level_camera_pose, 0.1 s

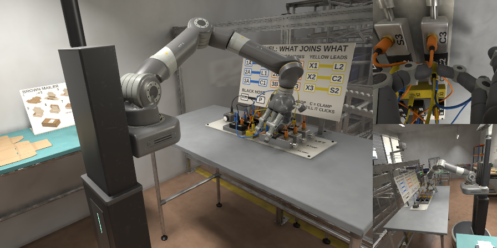R 368 449 1121, -12 98 13, -84 -3 -54, 6, tips 0 -17 158, 30 98 175, 0 12 161, -30 98 175. Base. Camera 521, -3 32 95, 100 8 0
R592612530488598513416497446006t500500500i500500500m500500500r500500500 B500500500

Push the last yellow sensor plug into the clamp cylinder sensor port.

R592612530488598513416497446014t500494500i500519488m500508499r500525483
